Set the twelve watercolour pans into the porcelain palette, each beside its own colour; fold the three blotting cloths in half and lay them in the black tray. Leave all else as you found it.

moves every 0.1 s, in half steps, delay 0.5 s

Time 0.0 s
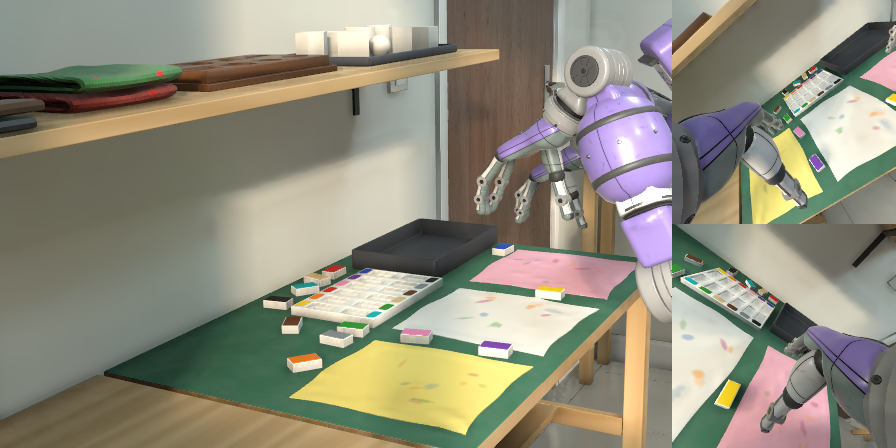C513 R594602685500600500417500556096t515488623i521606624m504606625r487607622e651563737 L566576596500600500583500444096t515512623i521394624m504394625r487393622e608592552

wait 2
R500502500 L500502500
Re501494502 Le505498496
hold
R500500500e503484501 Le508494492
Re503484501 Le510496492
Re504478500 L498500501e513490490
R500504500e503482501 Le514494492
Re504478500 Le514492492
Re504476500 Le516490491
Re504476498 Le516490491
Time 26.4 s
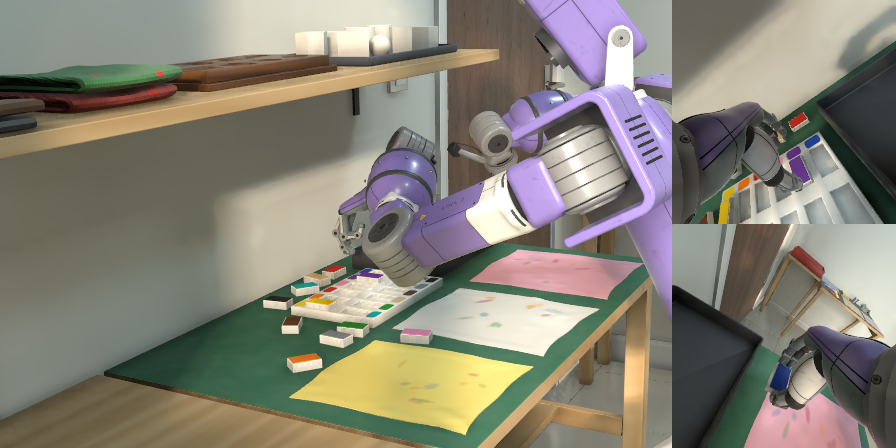C513 R584617744500600500558501582041t515518624i523575625m507575625r490542556e644557729 L510617697500600500585500448062t515499626i521405627m505438614r490459566e522594613

Lm500499496
hold
hold
hold
L496498506t500492502i500508502
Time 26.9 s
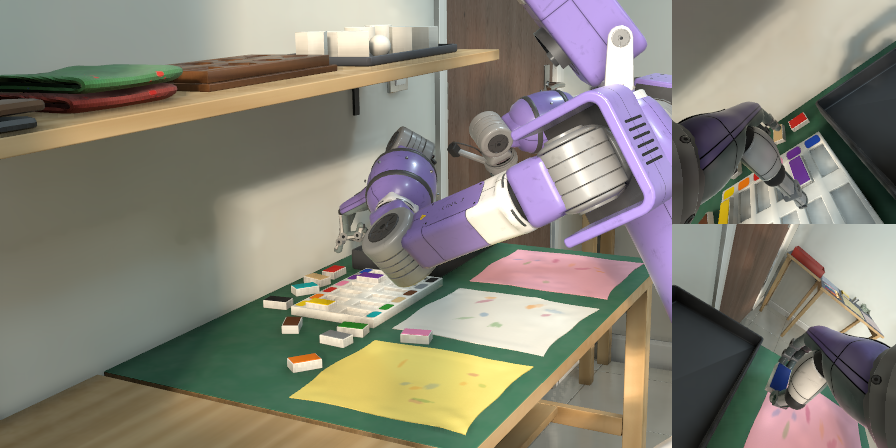C513 R584617744500600500558501582041t515518624i523575625m507575625r490542556e644557729 L510617697500600500585500448071t515512623i515394624m506457577r490459566e522594613

L490500513t500491502i500510503
L486500519501500502500t500494501i500507501
L484500524t500493500i500505500
L483500527502500504500t500491499i500508499
L483502527t500496501i500503501
L483504527502500504500t499500500i500501500
L484504528t500497500i500504500e504482516
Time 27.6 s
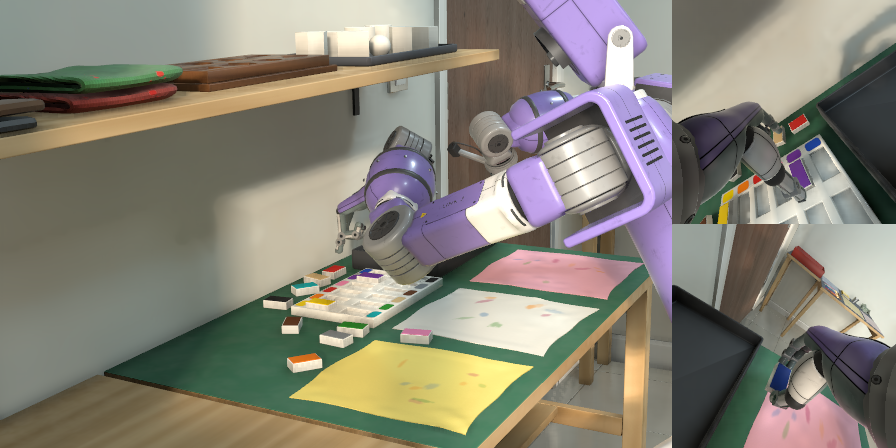C513 R584617744500600500558501582041t515518624i523575625m507575625r490542556e644557729 L509617699500600500585500448061t515505625i515402626m506456574r490459566e523593614

L484504528503502503500t500491499i500509499e499476513
L485504526t500491500i500510500e496472512
L485506526t500490500i500510500e497470514
Re498494501 L485508526501500502500t500495500i500505500e501470517
L483512522i500505500e502474514
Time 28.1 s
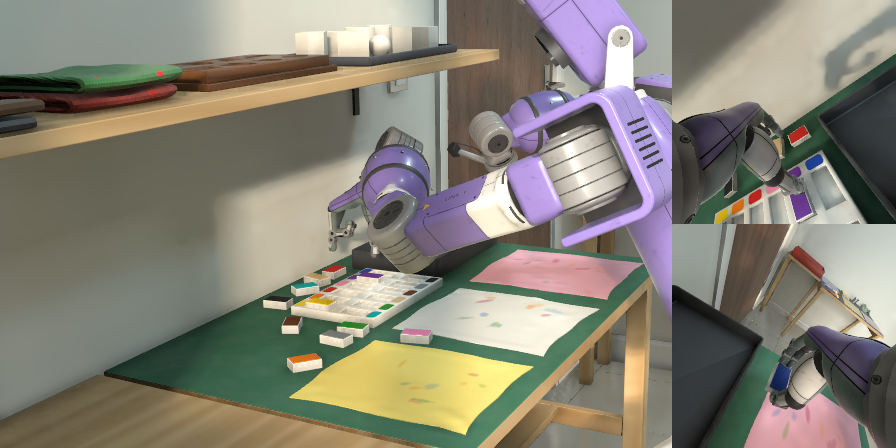C513 R584617744500600500558500582041t515518624i523575625m507575625r490542556e644557729 L504617706498600501585502448052t515499625i515408626m506456574r490459566e524590619

L484514518503500501500t500498500i500504500e502480510
L486514512t500497500e501484508
L489510509t500496500e500488504
L493508505t500500499e499490503
L498506501t500496499i500505499r500500499e497492499
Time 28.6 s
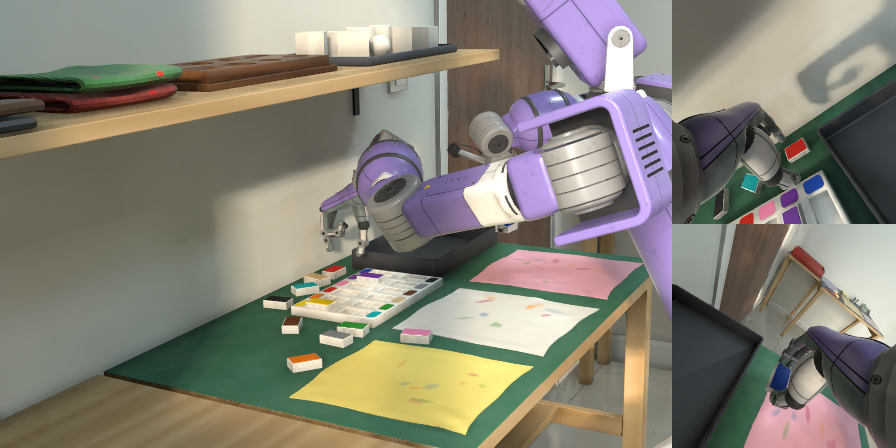C513 R584617744500600500558501582041t515518624i523575625m507575625r490542556e643556729 L500619713496600502585504447033t515487625i515421625m506456574r490459566e524583623

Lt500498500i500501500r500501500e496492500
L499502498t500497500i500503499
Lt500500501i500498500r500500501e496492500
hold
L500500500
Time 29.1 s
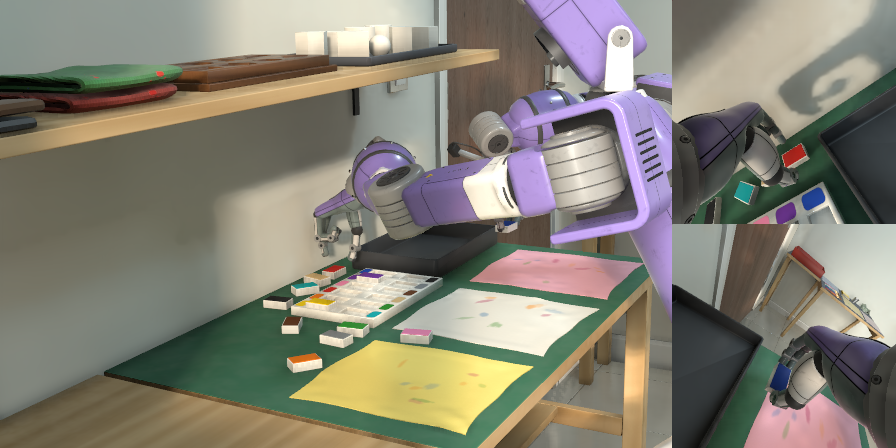C513 R584616744500600500558501582041t515518624i523575625m507575625r490542556e643556729 L498622715496600503585505447029t515484624i515424626m506456574r490459566e525579625

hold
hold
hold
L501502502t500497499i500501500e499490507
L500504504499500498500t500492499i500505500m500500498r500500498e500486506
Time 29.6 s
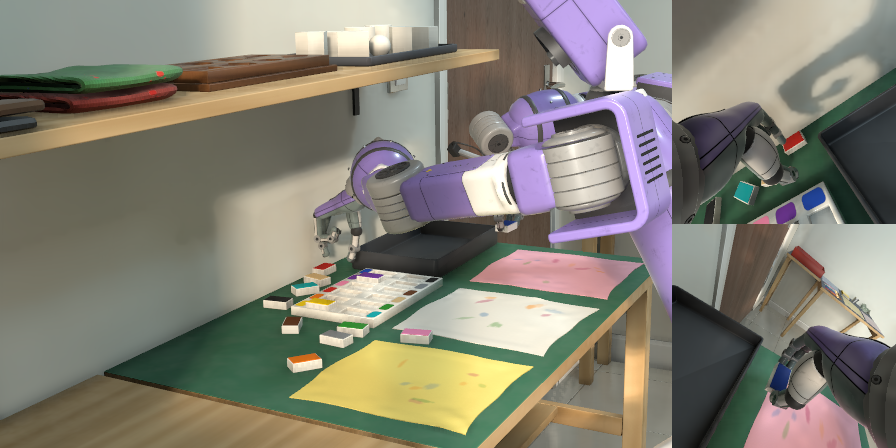C513 R584616744500600500558501582041t515518624i523575625m507575625r490542556e643555729 L497622715496600503585505447026t515482625i515425625m506456574r490460566e524577624

L499504507497500497500t500496500i500504501m500500501r500500499e508488510
L498506505497500497500t500497500i500502500m500501500e508490510
L499506507498500496500i500501500m500500501r500500501e508488514
L499504507498500496500t500501500i500502500e509490511
L499504507498500496500t500496499i500506499m500500499r500500499e510490513
L500504504t500499500i500501500m500500501r500500501e506496510
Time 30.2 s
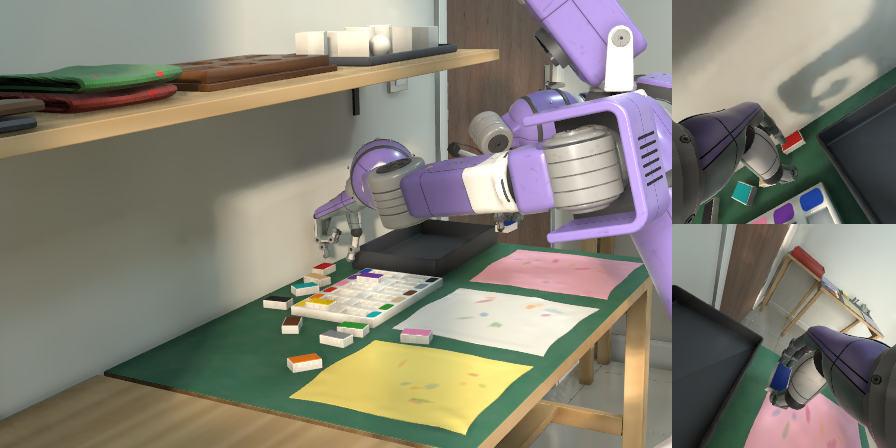C513 R584617744500600500558501582041t515518624i523575625m507575625r490542556e643556729 L498623716497600502585504447021t515478624i515428625m506456573r490460566e524575625

L499508503i500502500r500501500
L500514500t500496499i500504499m500500499r500500499
L500514500t500501500i499500500m500499500r499500500
L500512500t500496499i500504499m500500499r500500499
Lt500501501i500499501m500500501r500500501
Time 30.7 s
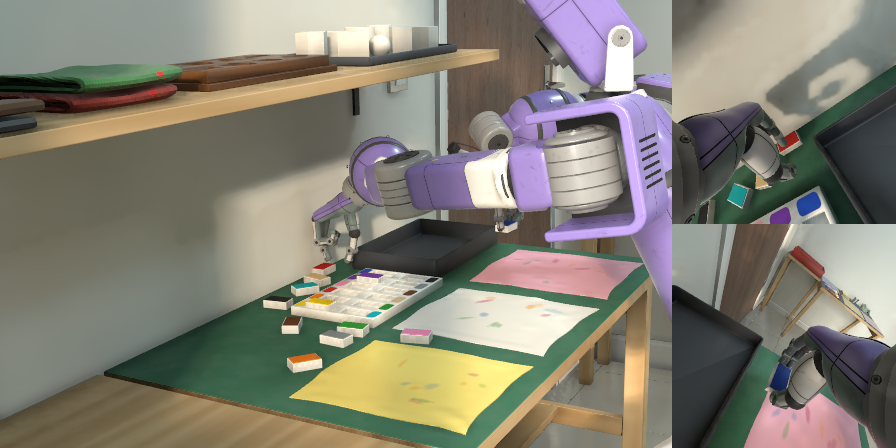C513 R584617744500600500558501582041t515518624i523575625m507575625r490542556e643556729 L497624717500600500585500447016t515476624i516432625m506457573r490460565e526573628

L500504500t500499500i500502500
L502502499t500495499i500505499m500500499r500499499
L504504498t500500501i500499500m500500501r500500501
L505502496t500501501
L507500495m500500501r500500501
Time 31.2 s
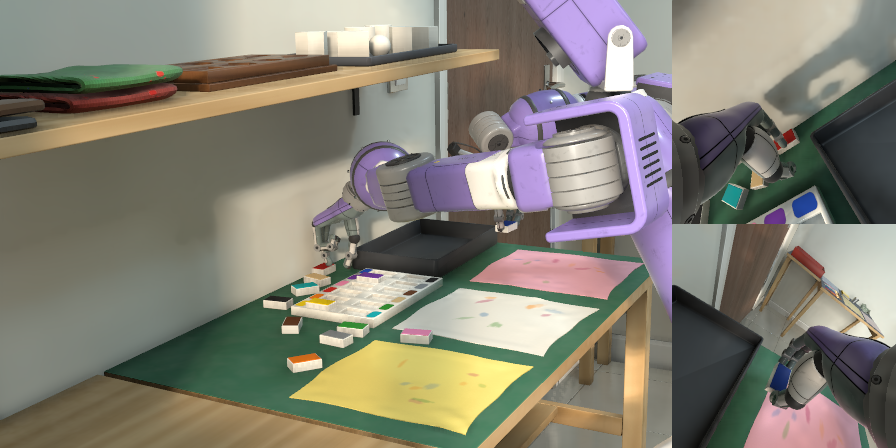C513 R584617744500600500558501582041t515518624i523575625m507575625r490542556e643556729 L497627717500600500585500447013t515473623i515434625m506456573r490460565e527574629

R500500500 L508500494
L510500494
L510500494
L510500494
L510500494
